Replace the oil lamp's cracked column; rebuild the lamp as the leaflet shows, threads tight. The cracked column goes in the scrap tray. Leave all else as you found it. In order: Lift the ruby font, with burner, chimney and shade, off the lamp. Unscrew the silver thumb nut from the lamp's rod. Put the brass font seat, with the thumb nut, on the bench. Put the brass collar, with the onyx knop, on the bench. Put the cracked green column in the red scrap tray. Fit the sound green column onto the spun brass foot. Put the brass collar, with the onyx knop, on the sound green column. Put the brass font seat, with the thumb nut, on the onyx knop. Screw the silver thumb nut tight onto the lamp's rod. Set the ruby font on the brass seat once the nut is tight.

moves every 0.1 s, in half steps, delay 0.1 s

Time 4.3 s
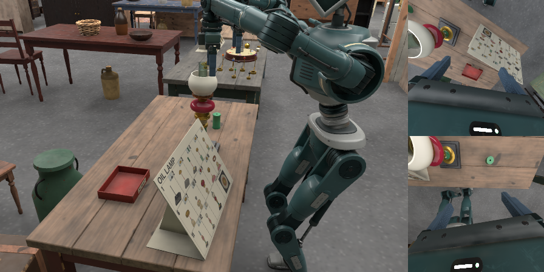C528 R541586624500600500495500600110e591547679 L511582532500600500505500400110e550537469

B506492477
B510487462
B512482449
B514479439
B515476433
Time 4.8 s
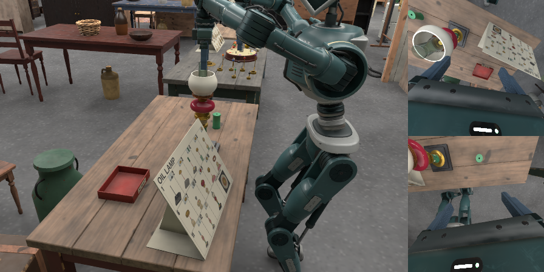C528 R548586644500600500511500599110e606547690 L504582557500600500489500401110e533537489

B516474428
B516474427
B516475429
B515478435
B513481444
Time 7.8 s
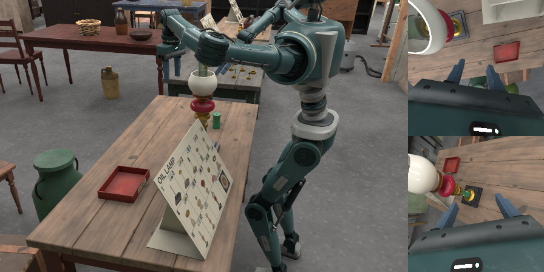C528 R522619635443567453468535588085e607554709 L474601560500600500440500420050e510555497

R471522447485468541500 L498556431499506501500
R477520449485468541500 L498540448500504500500
R479520449485468541500 L498524467499504499500
R482518449485468541500 L498512484499506499500
R487516451485468541500e457552478 L499504496500506500500
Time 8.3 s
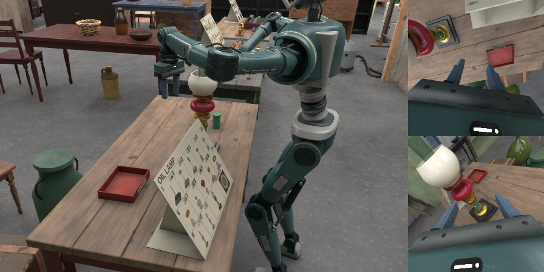C528 R514625620441535428432527569085e597570707 L474612546500600500436500423050e516562485

R491516452485468541500e460556475 L500500500500506500500e500498500
R495516453486468540500 L500498500500506500500
R499512455486470537500 L501500501500506500500
R502512460488474533500 L500502500500504500500
R500506475492484520500 L500500500500504500500
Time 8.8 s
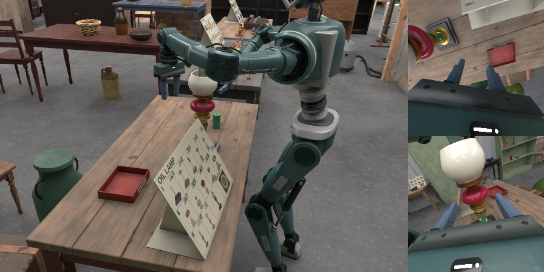C528 R513629607457505410410505543085e585583699 L474612546500600500432500427050e517562484

R498502484497494509500 L500498500500506500500
hold
hold
hold
R496496490
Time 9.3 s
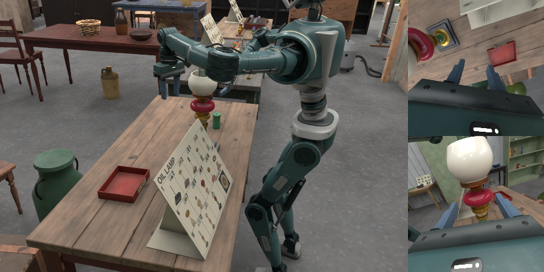C528 R512629605462500408408500538085e581587696 L474612546500600500430500429050e517562484

R491492480
R484490462
R478492448499502499500
R475494440
R474498438
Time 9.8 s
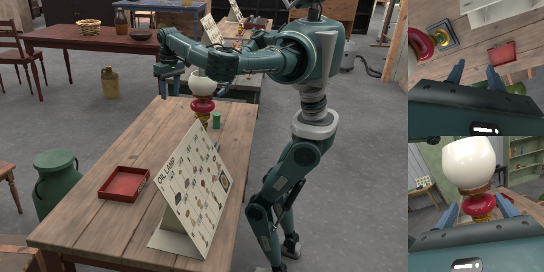C528 R509627595461500408408501539085e577589692 L474612546500600500430500429050e517562484

R472500440
R475500442
R481500456
R488500472
hold
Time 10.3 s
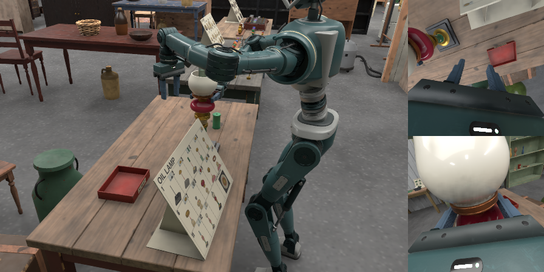C528 R502627581461500408408501539085e569593682 L474612546500600500430500429050e517562484

R499500499
hold
hold
R501510499500500500465
R501516499
R501512499
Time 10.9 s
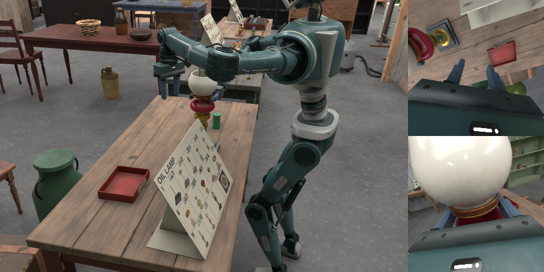C528 R502628580461500408408501539082e569594681 L474612546500600500430500429050e517562484

hold
hold
hold
R500510503503500500500
R500508503
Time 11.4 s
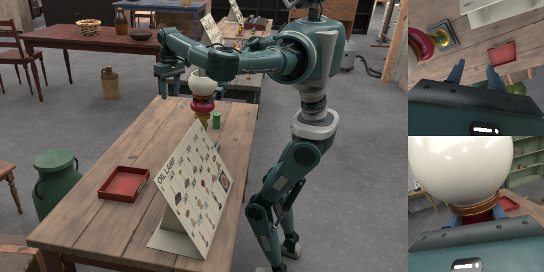C528 R502628580461499408408501539054e569595680 L474612546500600500430500429050e517562484

R500498503
R499488501503500500506
R499472501501500501500
R500456500
R500458500e497472509
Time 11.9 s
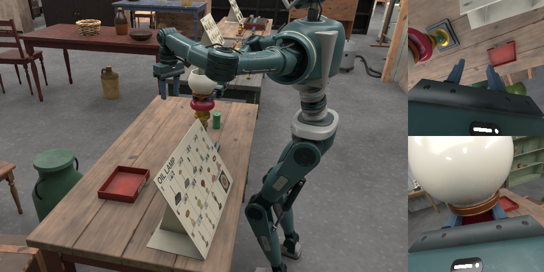C528 R502625580461500408408501539054e569593681 L474612546500600500430500429050e517563484

R500468500
R500482500
hold
hold
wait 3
R500486503
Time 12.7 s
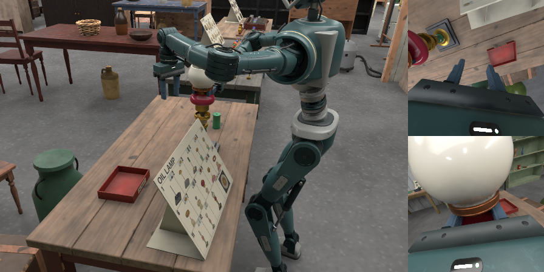C528 R502620580461500408408501539053e569589683 L474612546500600500430500429050e517563484

R499476507 L501502501500502500500
R491470530500504500500 L509506511500510500500
R484470554500506500500 L519512524500520500500
R477470578499508501500 L533524543500524500500
R474474589499510501500 L546536562500524500500
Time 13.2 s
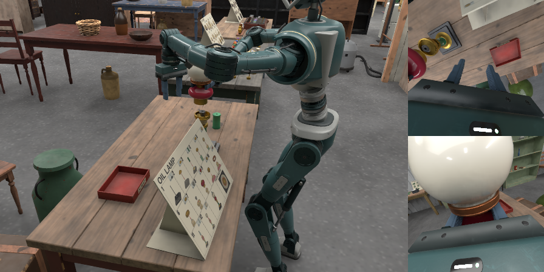C528 R499614588458500409409501542053e570584687 L476614549500600500423500436050e516563485

R472476595500510500500 L555542573500524500500
R470474594500510500500 L556544577500524500500e471496541
R472476592500510500500 L558544575500524500500e468496550
R470476594500510500500 L559544577500524500500e467502554
R470476594500512500500 L559544577501524501500e467504563
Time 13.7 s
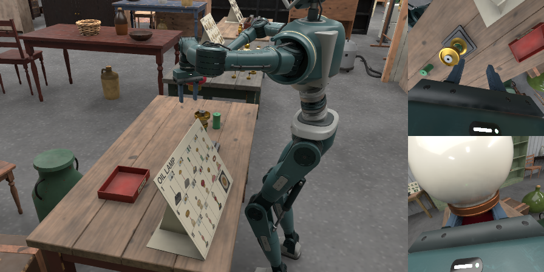C528 R492608614450500413413501550053e577575695 L491626569500600499411500455050e509563495

R470474594499512501500 L556544574503522500500
R472476595500510503500 L548544563501522499500
R472474595501510501500 L537542548500524500500
R472476592500510500500 L520532525500524500500
R470474594500512500500 L509520508501522499500
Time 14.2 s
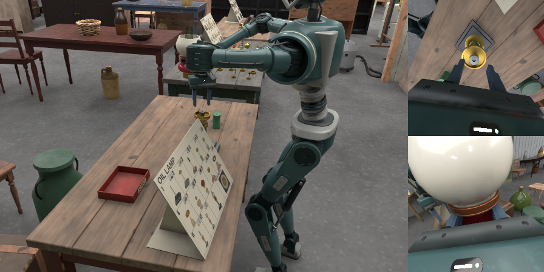C528 R484602640442500419419500558053e582570699 L504638586500600499403500476050e501565512

R472476595500512500500 L500508500500514500500
R472474592500510500500 L500502500
R474478584500510500500
R478480571500510500500
R485486547
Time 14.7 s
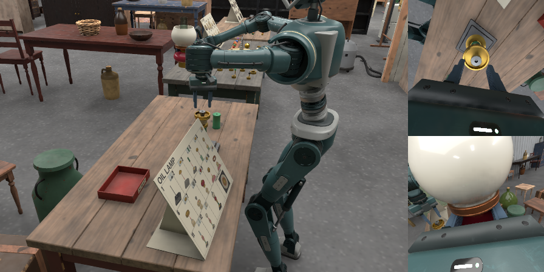C528 R476597664434500425425500566053e582568699 L504640586500600499401500485050e501567513

R491490527499504501500
R495494511
hold
hold
R501496499
hold
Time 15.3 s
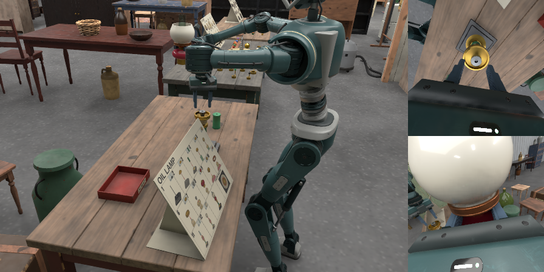C528 R474596670432500426426500568053e581569698 L504640586500600499401500484050e501567513

hold
L501498499
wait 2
L500500497
hold
L501500499
L501508499500500500490
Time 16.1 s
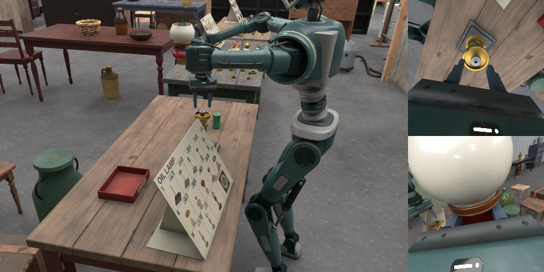C528 R474596670432500426426500568053e581569698 L504640586500600499401500484050e501567513

L500522500
L499532499
L500534500
L501526499
hold
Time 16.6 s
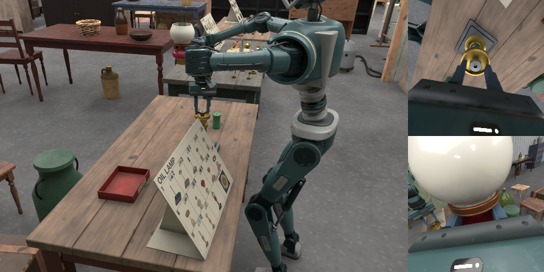C528 R474596670432500426426500568053e581569698 L504646586500600499401500484040e500569514

L500502500
L500500500
hold
L500500500501500501478
hold
hold
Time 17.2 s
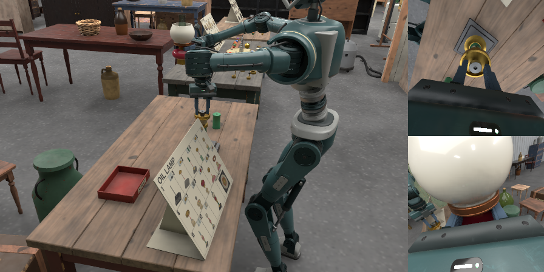C528 R474596670432500426426500568053e581569698 L504647586499600500401499484031e500570514

L500500500500500500500
hold
hold
L500498500500474500500
L499498499500426500500e500496500
L500498500500394500500
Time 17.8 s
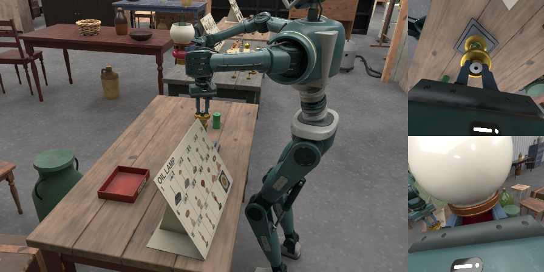C528 R474596670432500426426500568053e581569698 L504647586500600500405500470027e500571514

L500498500500384500500
L500498500501380501500
L500498500501380501500e501504496
Re497492497 L500498500501382501500
L500498500503382500500
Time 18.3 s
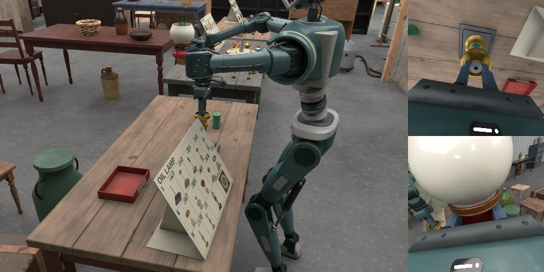C528 R474596670432500426426500568053e581569698 L504647585500600499483499401027e501572514

L501498501503382500500
L501498501501382501500e500504500
L500498503501380501500
L500498503501380501500
L500498503501382501500e500502497
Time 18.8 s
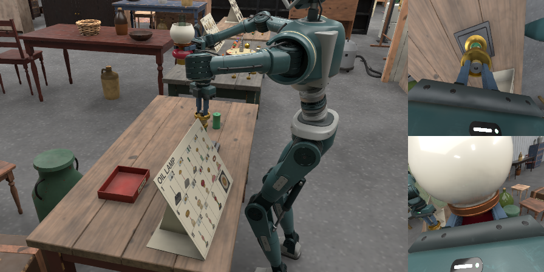C528 R474596670432500426426500568053e581568697 L504647585500600499581499441027e501573513

L500498503501382501500
L500498503501380501500
L500498503501380501500
L497498503500382503500e500504500
L497498503500382503500
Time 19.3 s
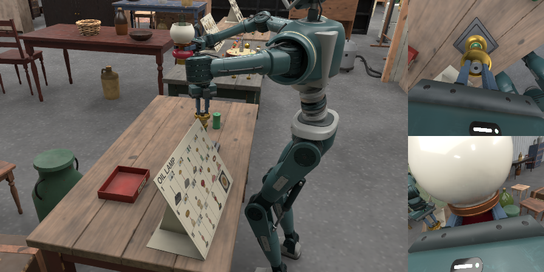C528 R474596670432500426426500568053e581568698 L504647585501600500589499546027e501575512

L497498503500382503500e500502500
L497498503500380503500
L497498503500380503500
L497498503500382503500e499500501
L497498500500382503500
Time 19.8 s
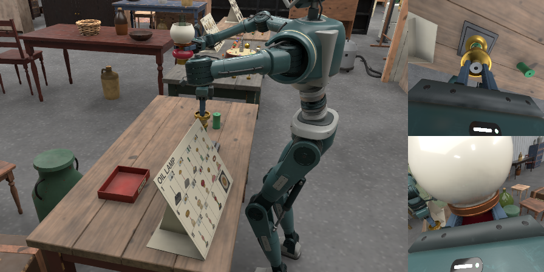C528 R474596670432500426426500568053e581568697 L505647585501600500498500600026e501576512

L497498500500382503500
L497498500501380501500
L497498500501380501500
L497498500501408501500
L497498500501456501500e500494500
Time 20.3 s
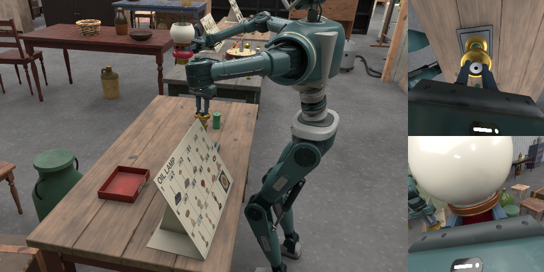C528 R474596670432500426426500568053e581568698 L504647586501600500410501544026e501578512

hold
hold
hold
L497500500500550503510
L497500500499600501500
